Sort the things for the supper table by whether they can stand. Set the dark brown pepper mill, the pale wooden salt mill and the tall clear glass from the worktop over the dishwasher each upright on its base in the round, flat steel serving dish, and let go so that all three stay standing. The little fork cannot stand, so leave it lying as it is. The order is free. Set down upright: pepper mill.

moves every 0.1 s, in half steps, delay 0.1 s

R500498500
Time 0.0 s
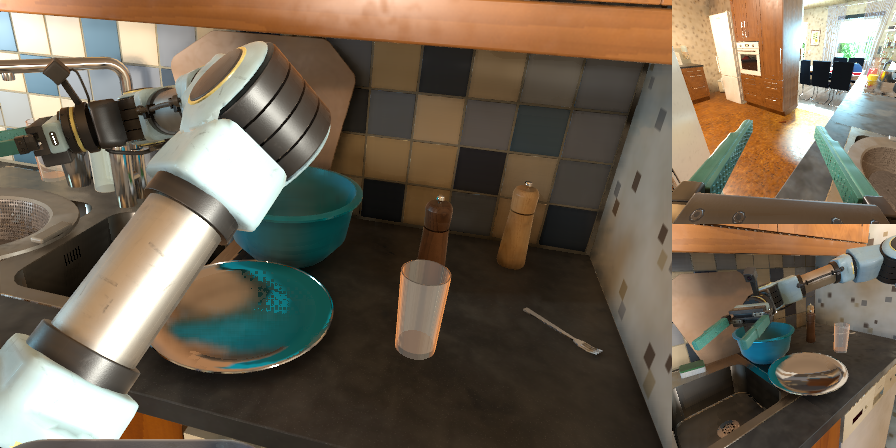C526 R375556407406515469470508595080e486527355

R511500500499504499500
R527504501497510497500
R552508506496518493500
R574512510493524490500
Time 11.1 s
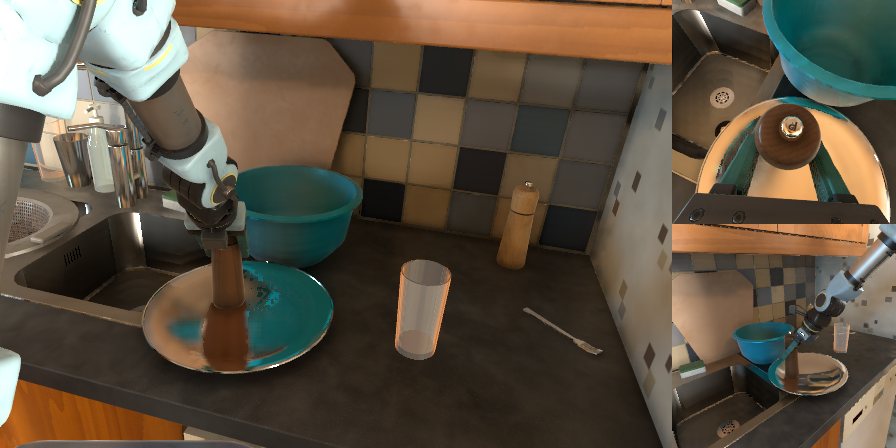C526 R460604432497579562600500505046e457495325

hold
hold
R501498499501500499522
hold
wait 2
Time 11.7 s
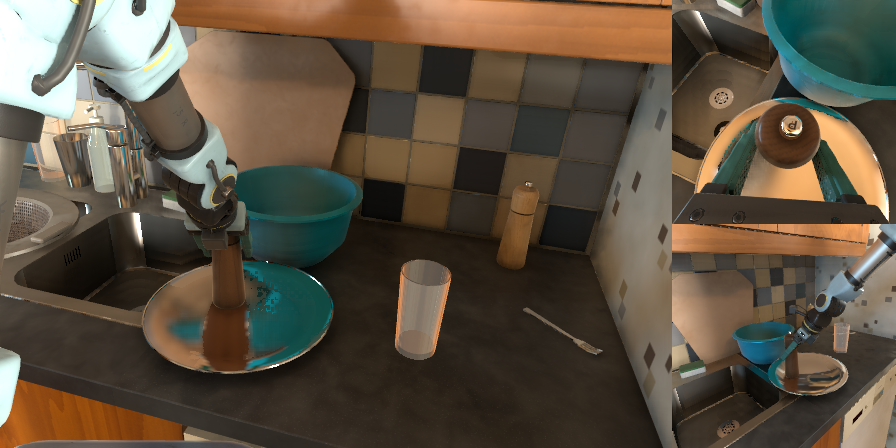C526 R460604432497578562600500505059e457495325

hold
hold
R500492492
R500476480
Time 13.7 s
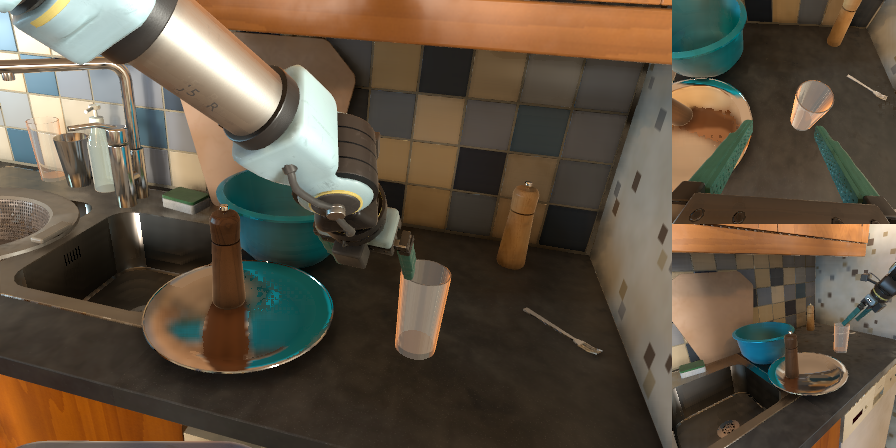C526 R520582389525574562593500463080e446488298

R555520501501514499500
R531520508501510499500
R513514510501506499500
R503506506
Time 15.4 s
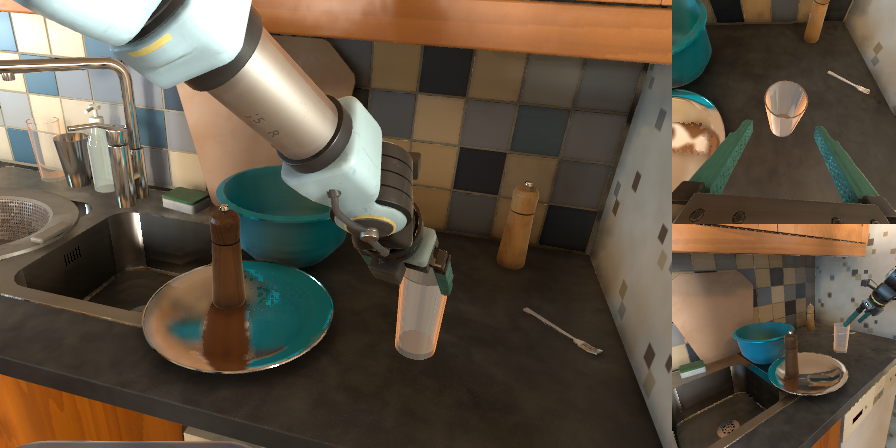C526 R531588392531573561589500454080e457490302

R520548539e570522520
R525556543e584528520
R523556542e585534518
R519552541e581536514
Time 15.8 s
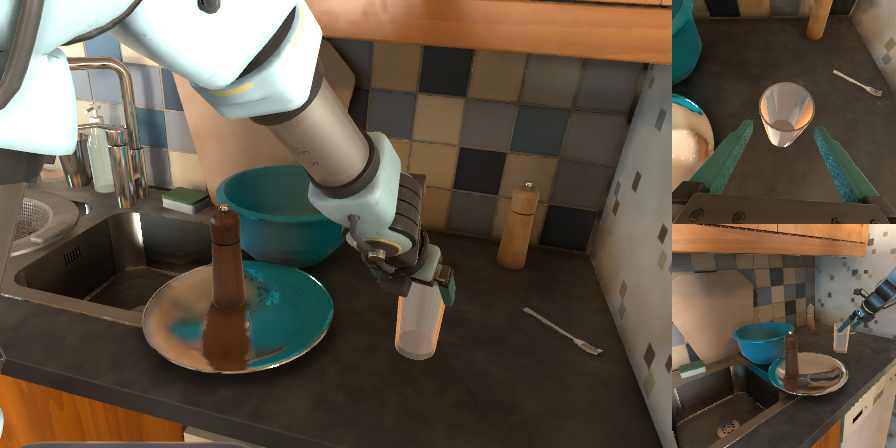C526 R535597399531573560589500454080e471494307

R517544534
R516534527
R510524518
R504512513
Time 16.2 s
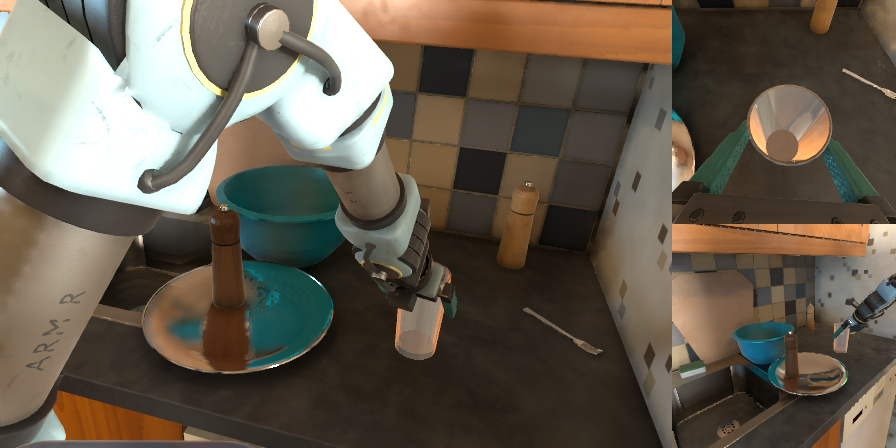C526 R539608407531573560589500454080e486502309

R501502504
R500500500
hold
hold
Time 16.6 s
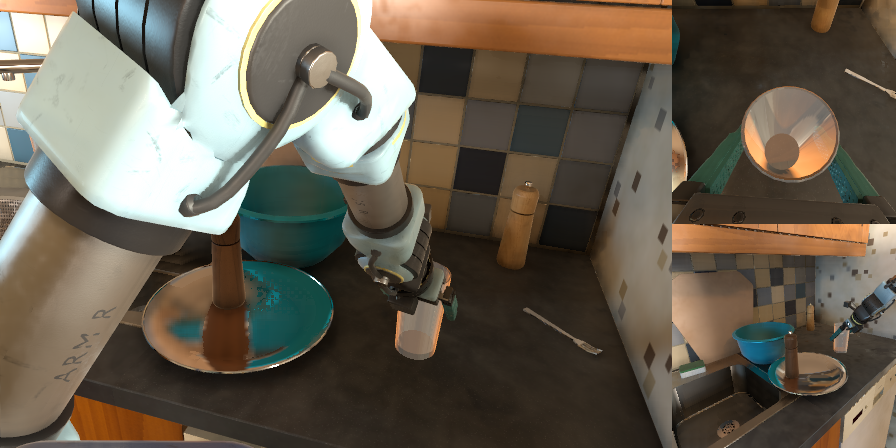C526 R539610408531573561589500454080e490504309

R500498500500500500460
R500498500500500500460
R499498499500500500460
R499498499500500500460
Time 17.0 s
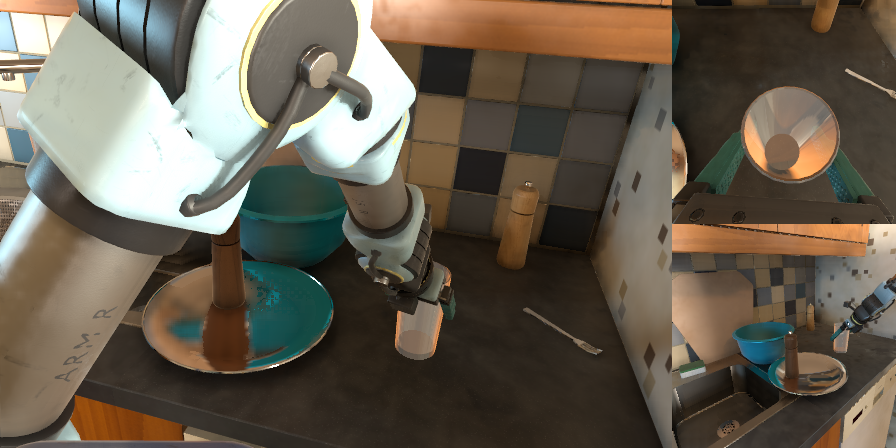C526 R539610409531573561589500454069e489504310

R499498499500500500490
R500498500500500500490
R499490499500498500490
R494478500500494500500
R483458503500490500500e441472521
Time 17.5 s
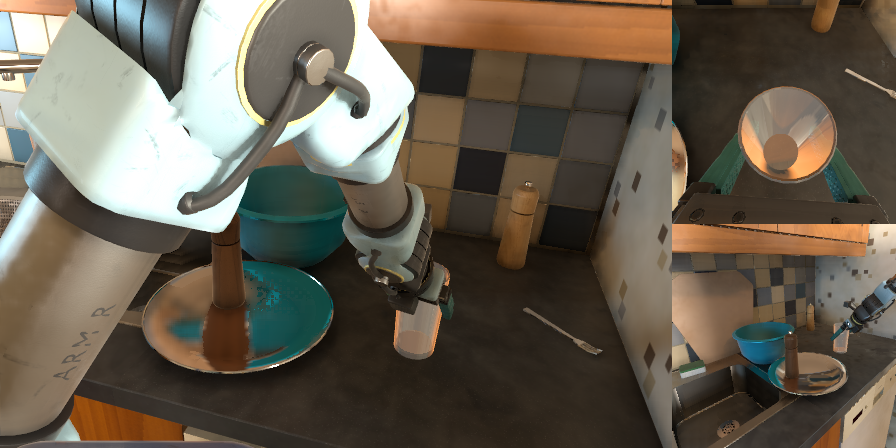C526 R539609408531573561589500454068e488503310

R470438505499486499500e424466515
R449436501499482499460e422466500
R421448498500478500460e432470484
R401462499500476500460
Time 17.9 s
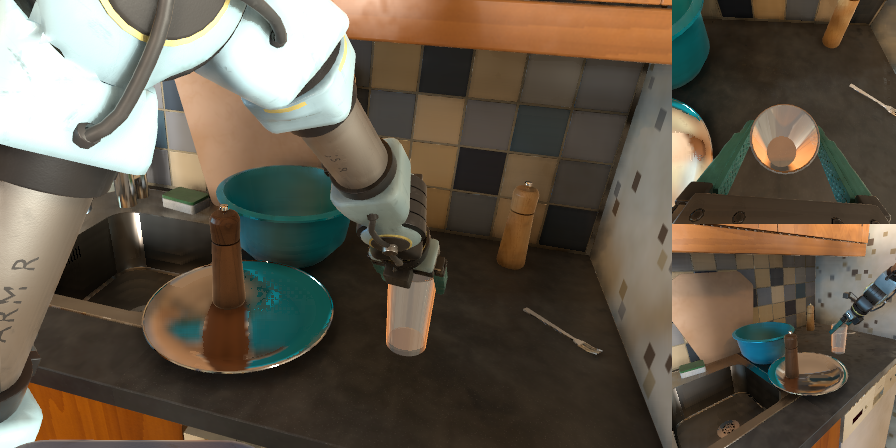C526 R533598409525573563593500464071e474497312

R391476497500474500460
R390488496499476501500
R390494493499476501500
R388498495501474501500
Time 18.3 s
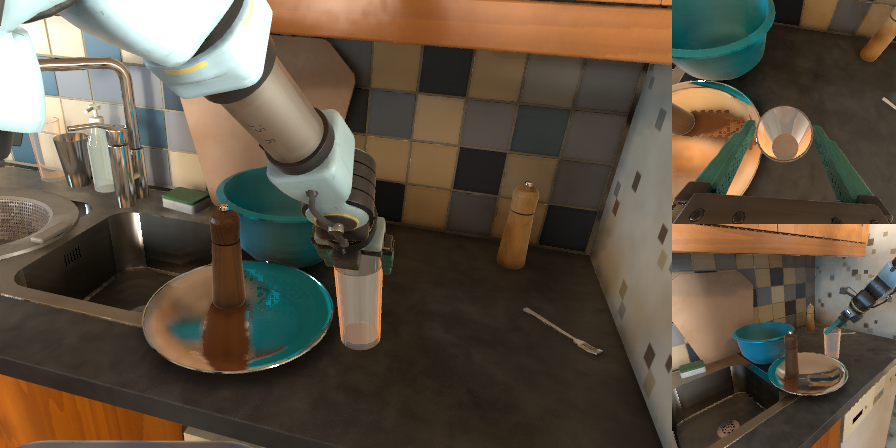C526 R510593408513573567598499481073e462491307

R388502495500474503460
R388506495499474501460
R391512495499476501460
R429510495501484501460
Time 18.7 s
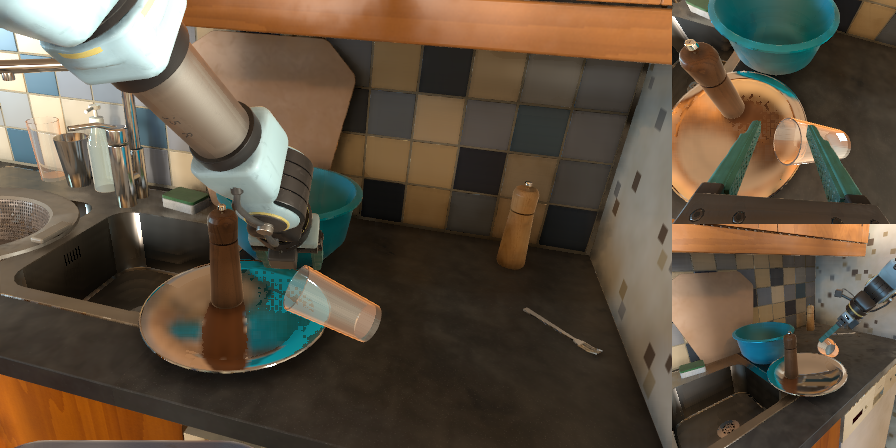C526 R486593407501573568600499500054e452489303

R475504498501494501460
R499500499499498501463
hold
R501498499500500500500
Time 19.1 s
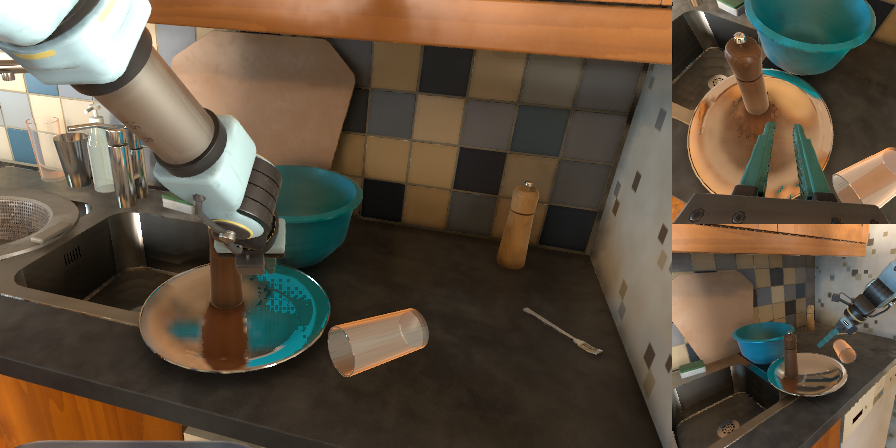C526 R477594406496573568600500507018e449489303

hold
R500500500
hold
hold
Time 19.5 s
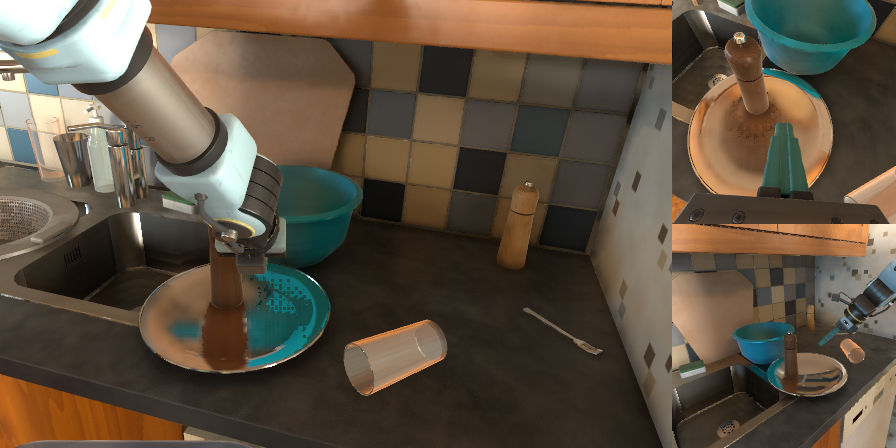C526 R477594406496573568600500507000e449489303

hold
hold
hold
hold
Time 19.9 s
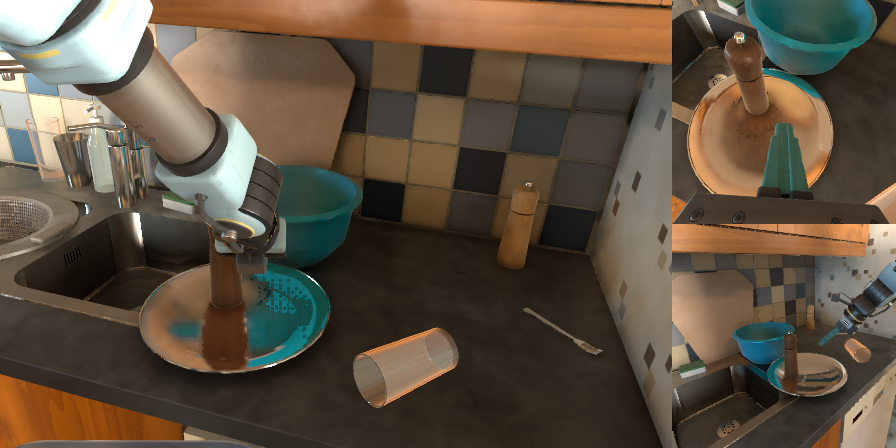C526 R477594406496573568600500507000e449489303

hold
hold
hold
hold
